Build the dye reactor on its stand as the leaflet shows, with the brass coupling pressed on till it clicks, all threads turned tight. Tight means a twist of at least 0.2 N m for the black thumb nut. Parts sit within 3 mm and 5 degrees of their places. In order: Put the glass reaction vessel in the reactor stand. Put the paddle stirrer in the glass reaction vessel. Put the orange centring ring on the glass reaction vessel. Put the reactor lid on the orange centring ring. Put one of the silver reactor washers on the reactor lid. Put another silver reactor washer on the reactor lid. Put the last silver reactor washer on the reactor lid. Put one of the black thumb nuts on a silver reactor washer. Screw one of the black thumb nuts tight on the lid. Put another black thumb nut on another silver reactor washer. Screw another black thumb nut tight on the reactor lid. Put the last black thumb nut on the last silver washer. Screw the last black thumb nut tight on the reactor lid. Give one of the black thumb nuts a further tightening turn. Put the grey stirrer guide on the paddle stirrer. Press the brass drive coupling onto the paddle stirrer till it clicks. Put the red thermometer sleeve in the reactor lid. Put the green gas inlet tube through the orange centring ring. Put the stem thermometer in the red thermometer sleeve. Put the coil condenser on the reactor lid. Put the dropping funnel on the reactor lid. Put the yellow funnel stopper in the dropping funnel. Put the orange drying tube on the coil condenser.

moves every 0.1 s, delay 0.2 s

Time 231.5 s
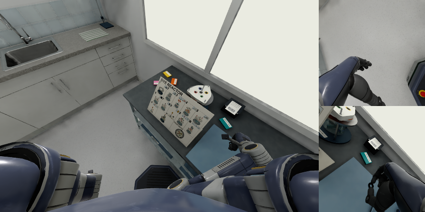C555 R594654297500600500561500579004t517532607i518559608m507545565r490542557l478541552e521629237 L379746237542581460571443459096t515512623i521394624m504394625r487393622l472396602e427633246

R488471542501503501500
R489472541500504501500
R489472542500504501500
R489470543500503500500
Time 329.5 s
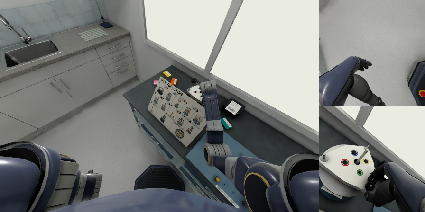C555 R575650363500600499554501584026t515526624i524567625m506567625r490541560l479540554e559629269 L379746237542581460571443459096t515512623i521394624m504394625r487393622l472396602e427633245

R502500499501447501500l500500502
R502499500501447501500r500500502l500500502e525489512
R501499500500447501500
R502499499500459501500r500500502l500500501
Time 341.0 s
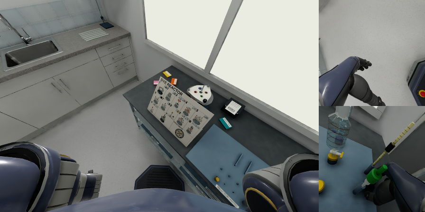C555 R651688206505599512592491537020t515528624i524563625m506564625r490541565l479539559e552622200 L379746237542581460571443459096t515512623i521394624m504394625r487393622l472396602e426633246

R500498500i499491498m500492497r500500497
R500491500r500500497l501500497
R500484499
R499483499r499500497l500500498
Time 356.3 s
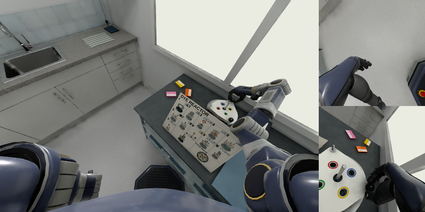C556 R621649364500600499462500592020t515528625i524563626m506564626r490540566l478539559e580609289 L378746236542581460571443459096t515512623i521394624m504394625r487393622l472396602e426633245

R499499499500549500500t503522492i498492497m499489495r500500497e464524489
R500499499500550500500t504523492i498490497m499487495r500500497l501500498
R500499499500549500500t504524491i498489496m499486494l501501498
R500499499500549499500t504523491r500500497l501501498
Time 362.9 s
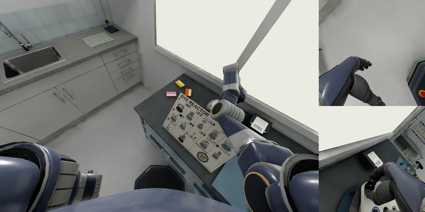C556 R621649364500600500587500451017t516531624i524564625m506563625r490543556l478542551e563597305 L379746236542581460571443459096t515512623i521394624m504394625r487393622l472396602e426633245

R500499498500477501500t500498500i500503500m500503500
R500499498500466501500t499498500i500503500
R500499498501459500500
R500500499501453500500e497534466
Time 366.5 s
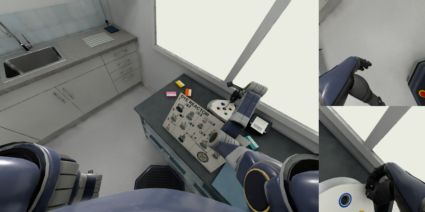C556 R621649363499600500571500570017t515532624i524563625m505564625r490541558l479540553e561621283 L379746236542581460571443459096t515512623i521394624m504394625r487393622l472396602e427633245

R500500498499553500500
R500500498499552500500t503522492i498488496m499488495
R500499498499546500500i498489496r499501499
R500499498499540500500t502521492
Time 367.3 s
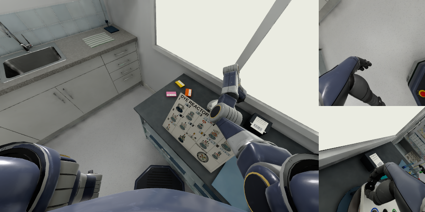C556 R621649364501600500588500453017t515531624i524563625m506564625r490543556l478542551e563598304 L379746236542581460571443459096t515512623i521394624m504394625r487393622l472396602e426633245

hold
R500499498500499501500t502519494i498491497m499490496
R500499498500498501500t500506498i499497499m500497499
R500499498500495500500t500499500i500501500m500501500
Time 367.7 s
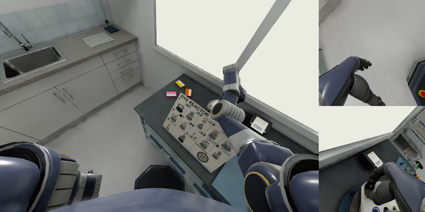C556 R621649364501600500587500451017t515531624i524563625m507564625r490543556l478542551e564597305 L379746236542581460571443459096t515512623i521394624m504394625r487393622l472396602e426633245

R499499498500482500500t500498500i500502500m500502500
R499499498500469500500t500498500i500503500m500503500
R499499498500462500500t499498500
R500500499500455501500i500501500
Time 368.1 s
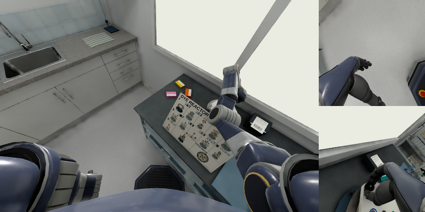C556 R621649363500600500597500475023t516528624i524566625m506566625r490543556l478542551e560606299 L379746236542581460571443459096t515512623i521394624m504394625r487393622l472396602e426633245

R501500499501450501500
R501500498501448500500
R501499498501447499500
R501499499501447500500t500499500r500498504l500500502
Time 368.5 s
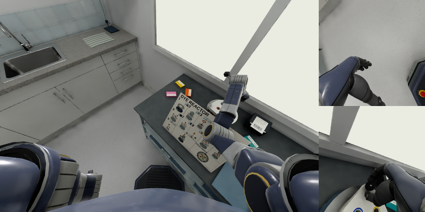C555 R621649363499600500589501545026t515527624i524567625m507568625r490543556l478542551e559619287 L379746236542581460571443459096t515512623i521394624m504394625r487393622l472396602e427633245

R501500499500448500500
R501500499500448500500r500498502
R500499500501447501500r500500502l500500501
R500499500501447501500r500500502l500500502
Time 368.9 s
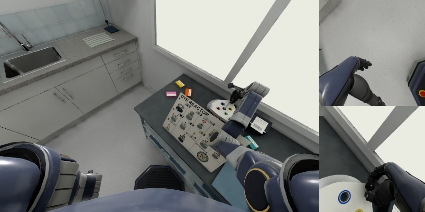C555 R621649363501600499531501595026t515526624i524567625m507568625r490541559l478541553e567620283 L379746237542581460571443459096t515512623i521394624m504394625r487393622l472396602e426633245

R501499499500449501500r500500503l501498503
R501499498500456501500r500501503l501498503
R500498498500462501500r500501503l500499502
R500498499500469501500r500500502l500500502
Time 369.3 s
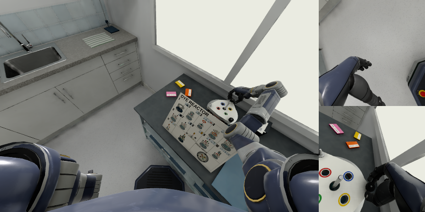C556 R621649364501600500458501591026t515526624i524567625m507568625r490541562l478540556e582608288 L379746236542581460571443459096t515512623i521394624m504394625r487393622l472396602e426633245

R500498499501483501500i500501500r500500502
Rl501500502
R499499498500500500500r500499501
R499499498r500499501
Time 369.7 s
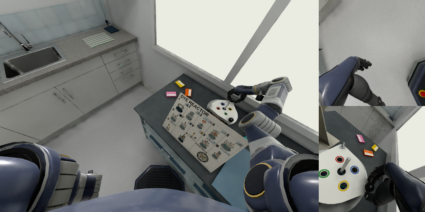C556 R621649364500600500434500575027t515526624i524568625m507568625r490542564l478540558e589598292 L378746236542581460571443459096t515512623i521394624m504394625r487393622l472396602e426633245

Rl500499501
Rt500504500i500495500m500495500r500499501
hold
R500499499500501500500t500504500i499495500
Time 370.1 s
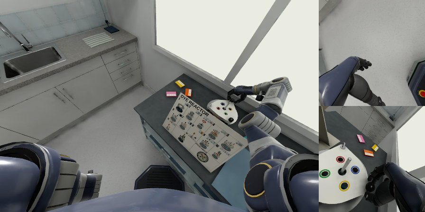C556 R621649363500600500434500575023t515528624i524566625m507565626r490540566l478539560e589599292 L379746236542581460571443459096t515512623i521394624m504394625r487393622l472396602e426633245

Rt500505498i499498499m500497498
R500499499500506500500t501516495i499493497m499492496r500500497l501501498
R500499499500521500500t502523492i499490496m499489495
R500499499500533500500t502518495i499492498m499490497r500500497l501501497
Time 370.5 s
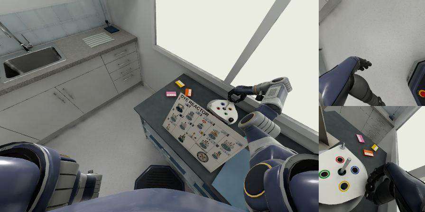C556 R621649363499600500441500580019t515530624i524563625m506564625r490540565l479539558e588600291 L379746236542581460571443459096t515512623i521394624m504394625r487393622l472396602e426633245

R500499499500541499500t502518494i498492498m500489496r500500497
R500499499500548499500t502521493i498491497m500488495l501500498
R500499499500551500500t501518494i498492497m500489495r500500497l500500498
R500499499500552500500t501521493i498490497m499488495r500500497l500500498
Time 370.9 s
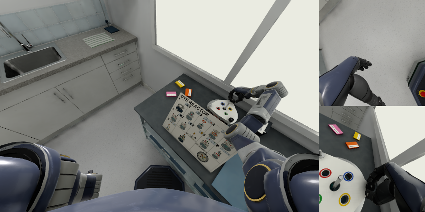C555 R621649363500600500492500600018t516531624i524563625m507564625r490540562l479540556e575616285 L379746236542581460571443459096t515512623i521394624m504394625r487393622l472396602e427633245

R500499499500553500500t501523491i498489496m499486494l500500498
R500499498500553500500t502525491i498488496r500501497l500501498
R500499498500552500500l500501498
R500499498500553500500t501524491l500501498
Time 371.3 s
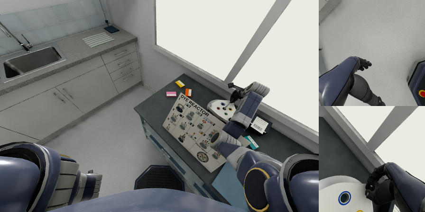C556 R621649364500600500565500576017t516531624i524563625m506564625r490540559l479540553e563621282 L379746236542581460571443459096t515512623i521394624m504394625r487393622l472396602e427633245

R500500498499553500500
R500500498499553500500r500501499l500501499
R500499497499549500500
R500499497499543500500
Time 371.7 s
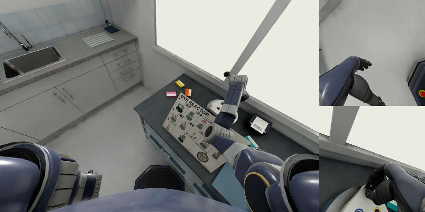C556 R621649364500600501600500507017t516531624i524563625m507564625r490541557l478541551e559614292 L379746236542581460571443459096t515512623i521394624m504394625r487393622l472396602e427633245

R500499497499538500500r500502499
R500499497499527500500
R499499496500512500500
R499499496500503501500
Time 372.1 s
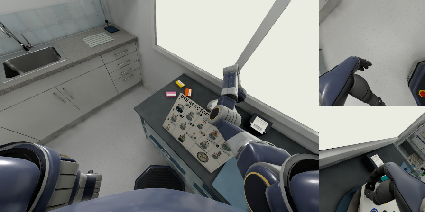C556 R621649364501600500589499454017t516531624i524562625m507564625r490543556l478542551e563598304 L379746236542581460571443459096t515512623i521394624m504394625r487393622l472396602e426633245

hold
hold
Rt500523491i498489497
Rt500511497i499495499m499493498
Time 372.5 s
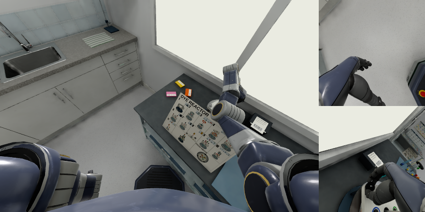C556 R621649364501600500588499452017t516531624i524563625m507564625r490543556l478542551e564598304 L378746236542581460571443459096t515512623i521394624m504394625r487393622l472396602e426633245

R499499497500496501500t500499500i500500499m500500501
R499499497500482501500t500498500i500501500m500502500
R499500497499469501500t500498500i500503500m500503500
R499500497500461500500t499498500m500503499
R500500498500455500500
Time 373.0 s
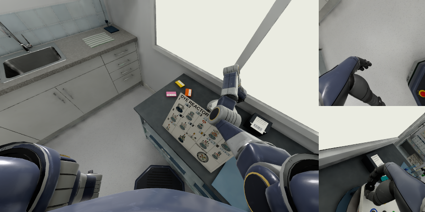C556 R621649363500600500597500474022t516528624i524565625m506566626r490543556l478542551e561606299 L379746236542581460571443459096t515512623i521394624m504394625r487393622l472396602e426633245

R500500499500450500500
R500500499500448500500i500500499
R500500499500447500500
R501499499501447500500
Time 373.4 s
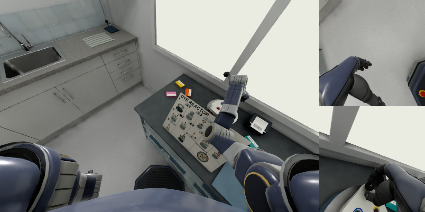C555 R621649364500600499589500545026t516527624i524567625m506568625r490543556l478542551e559619286 L379746236542581460571443459096t515512623i521394624m504394625r487393622l472396602e427633245

R501499499501448501500i500499500
R501499499501448501500t500499500r500498504l501498502
R501500499501447501500i500500501r500499503l500499502
R501500499500447501500r500498507l501498505
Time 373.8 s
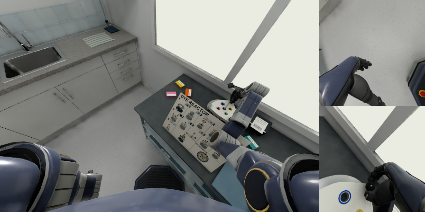C555 R621649364500600500530500595026t516527624i524567625m506568625r490543556l478541551e567620283 L379746237542581460571443459096t515512623i521394624m504394625r487393622l472396602e426633245

R501499499500450501500r500500504l500500504
R500498499501456501500i500501500r500500504l500499503
R500498498501462501500t499500500r500500502l500500502
R500498498500469501500
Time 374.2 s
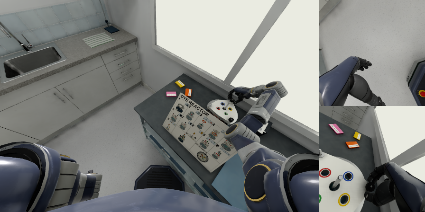C556 R621649364500600500458500591027t516526624i524567625m506568625r490541563l478540556e582608288 L379746236542581460571443459096t515512623i521394624m504394625r487393622l472396602e426633245

R500499498500483500500r500500502l500500502
R499499499500495500500r500500502
R499499499
Rr500499501l501500501
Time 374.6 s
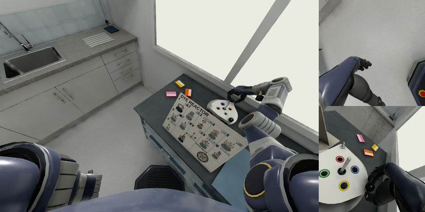C556 R621649363500600500434500575027t515526624i524568625m506568625r490541565l478540559e589598291 L378746236542581460571443459096t515512623i521394624m504394625r487393622l472396602e426633245

hold
Rt500505500i500495500m500495500
hold
R499499498500501500500i500495500m500495500
Rt501504499i499499499m500499499
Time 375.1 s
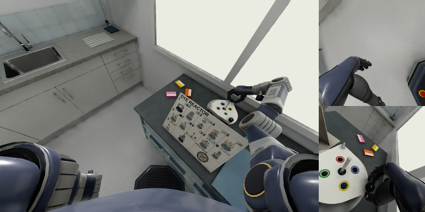C556 R621649364500600500434500575023t515528624i524566625m506566625r490540566l479539559e589598292 L379746236542581460571443459096t515512623i521394624m504394625r487393622l472396602e426633245

R499500499500506500500t502514496i499495498m500494497r500500498l500500498
R500500499500520500500t503524491i498490496m499490495r500500497
R499499499500533500500t503526490i498489496m499488495l501500497e470535489
R499499499500541500500t503526490i498487496m499487495r500500497
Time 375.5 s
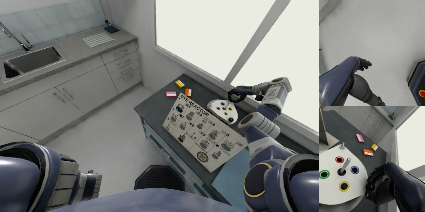C556 R621649363500600499441500580019t515530624i524563625m506564625r491540565l479540558e586604290 L378746236542581460571443459096t515512623i521394624m504394625r487393622l472396602e426633245

R499499500500548499500r500500497l501500498
R499499499500552499500l500500498
R499499499500552500500i498488496r499500497l500500498
R500499499500552500500
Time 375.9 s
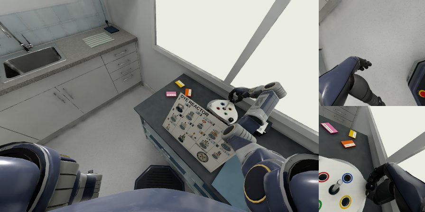C555 R621649363500600500502500600017t514531624i524563625m505564625r491540561l479540556e570618284 L379746236542581460571443459096t515512623i521394624m504394625r487393622l472396602e426633245

R500499499500553500500r500500497l500500498
R500499499500553499500
R500499499499552499500
R500499499499552500500r500501499l500501499
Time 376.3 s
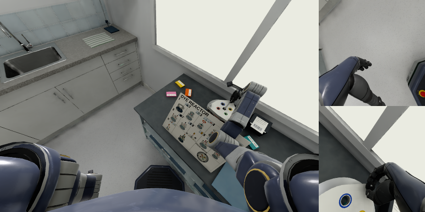C556 R621649363499600501573500569017t515532624i524563625m505564625r490540559l479540553e560621284 L379746236542581460571443459096t515512623i521394624m504394625r487393622l472396602e426633245

R500499499499553500500
R500499498500550500500
R500499498500543500500r499501499l500501499
R500499498499538500500
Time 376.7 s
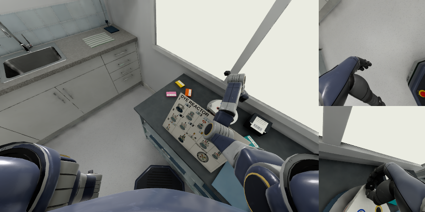C556 R621649364500600500600500497017t515532624i524563625m506564625r491541557l478541552e559610296 L379746236542581460571443459096t515512623i521394624m504394625r487393622l472396602e426633245

R500499498499527500500
R500499497500512500500r500502499
hold
hold
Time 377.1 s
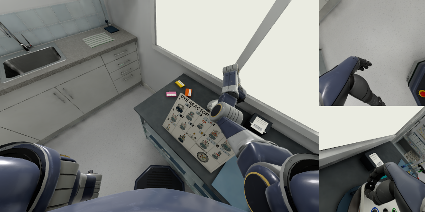C556 R621649364500600499588499452017t515532624i524563625m506563625r490541557l478541551e564597305 L379746236542581460571443459096t515512623i521394624m504394625r487393622l472396602e426633245

R500499498500498500500t501518494i498491497m500492497
R500499498500495500500t500505498i499497499m500498499r500499500
R500499498501482501500t500499500i500501500m500501500
R500499498501469501500t499498500i500502500m500502500
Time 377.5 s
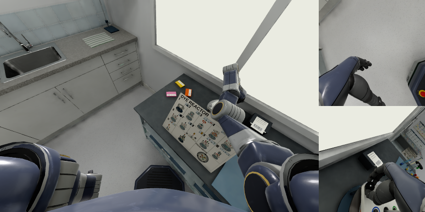C556 R621649363501600499588499453017t516531624i524563625m506563625r490543556l478542551e563598304 L379746236542581460571443459096t515512623i521394624m504394625r487393622l472396602e426633245

R499499498500461500500t499498500i500503500m500503500
R500499499500455500500i500502500
R500500499501450500500m500502500
R501500499501448500500m500501500
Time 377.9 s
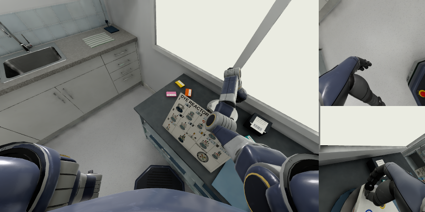C555 R621649364500600500600500498023t516528624i524567625m506566625r490542556l478541551e558614293 L379746236542581460571443459096t515512623i521394624m504394625r487393622l472396602e427633245

R501500498500447500500t500498500r500499502l500499501
R501499499501447500500
R501499499501447500500l501498503
R501499499501448500500r500500502
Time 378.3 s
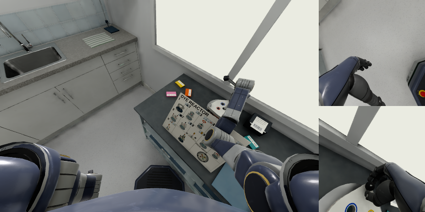C555 R621649363500600499572501570025t516527624i524567625m506567625r490541557l478541552e562621283 L379746236542581460571443459096t515512623i521394624m504394625r487393622l472396602e426633245

R501499499501448501500l501498503
R500499499500447501500m501500500r500501504l500500504
R500499500500449501500r500500504
R501499499501456501500l500500503
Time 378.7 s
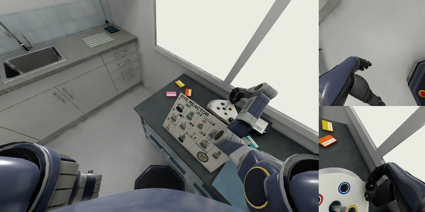C555 R621649363501600499501501600026t516526624i524567625m506567625r490541560l479539555e574615285 L379746237542581460571443459096t515512623i521394624m504394625r487393622l472396602e426633245

R500498498501462501500r500500502
R500498498500469501500i500501500r500500502l500500502
R500498499500483501500
R500499499500495500500
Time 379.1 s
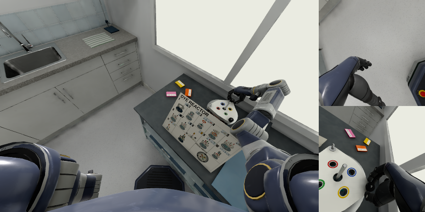C556 R621649363500600500441500581026t516526624i524567625m506567625r490541564l478539558e588600291 L378746236542581460571443459096t515512623i521394624m504394625r487393622l472396602e426633245

Rr500499501
Rl501500500
Rt499503500i500496500m500496500r500499501
R499499499500501500500
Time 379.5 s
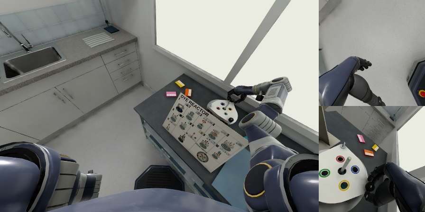C556 R622649364500600500434500575027t516526624i524568625m506567625r490540565l478539560e589598292 L379746236542581460571443459096t515512623i521394624m504394625r487393622l472396602e426633245

Ri500496500m500496500
R499500498500501500500t500500501i499497500m500501500
R500500498500506500500t501505499i499498499m500497499r500500499
R500499499500520500500t501512497i499495499m499494498r500500497l500500497
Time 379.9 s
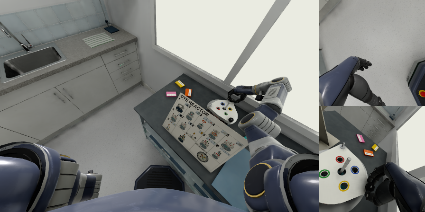C556 R621649363500600500435500576022t515528624i524564625m507565625r490540566l479539559e589599292 L379746236542581460571443459096t515512623i521394624m504394625r487393622l472396602e426633245

R500499499500533500500t502518494i499492497m499491496
R499499499500542500500t502517494m499491496r500500497l501500497
R499499499500548500500t502519493i498491497m500490496r500500497l501501497e462533486
R499499499500551500500t503521493i498489497m500489496
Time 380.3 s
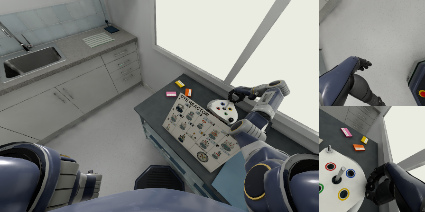C556 R621649363500600499474500596018t515531623i524563625m506564624r490540563l479539557e579612286 L379746236542581460571443459096t515512623i521394624m504394625r487393622l472396602e426633245

R499499499500552499500t503523491i498488496m500488495r500500497l500500498
R500499499500552499500r500500497l500500498
R500499499500552500500l500500498
R500499499500553500500t503522492r499501498l500501498
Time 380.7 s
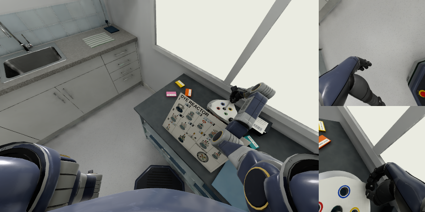C556 R621649363500600500549500587017t515532623i524563625m506564625r491540559l479540554e564621282 L379746236542581460571443459096t515512623i521394624m504394625r487393622l472396602e426633245

R500499499499553500500
R500499499499553500500
R500499499499553500500r500501499l500501499
R500499498499549499500
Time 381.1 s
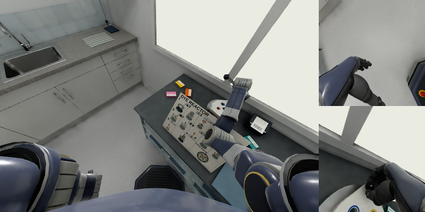C556 R621649364499600500597501526017t515531623i524563625m506564625r490541557l479541552e558617289 L379746236542581460571443459096t515512623i521394624m504394625r487393622l472396602e427633245

R500499498500542499500
R500499498500538500500t502522492r500501499
R500499498500527501500
R500499498500512500500
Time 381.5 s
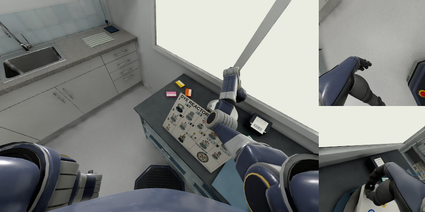C556 R621649364500600500592500461017t516531623i524563625m506563625r490541557l478542551e562601302 L379746236542581460571443459096t515512623i521394624m504394625r487393622l472396602e426633245

hold
hold
R500499498500498501500t501516495i498491497m500492497r500501500
R500499498500495501500t500505499i499497499m500498499r500501500
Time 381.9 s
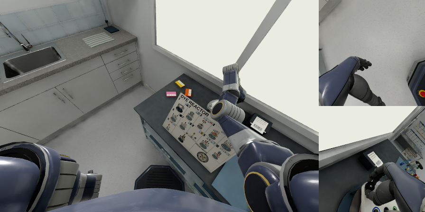C556 R621649364501600500587499451017t516531623i524563625m506563624r490542556l478542551e564597305 L379746236542581460571443459096t515512623i521394624m504394625r487393622l472396602e426633245

R499499498500483500500t500499500i500501500m500501500r500499500
R499499498500469500500t500498500i500502500m500502500r500499500
R499499498501461500500t499498500i500502500m500503500
R500499499501454500500i500501500m500502500
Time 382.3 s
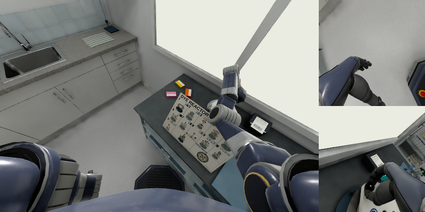C556 R621649363500600499597500474021t516529624i524565625m506565625r490542556l478542551e560606299 L379746236542581460571443459096t515512623i521394624m504394625r487393622l472396602e426633245

R500500499500450500500
R500500499500448500500
R501499499501447500500e512516476
R501499499501447500500
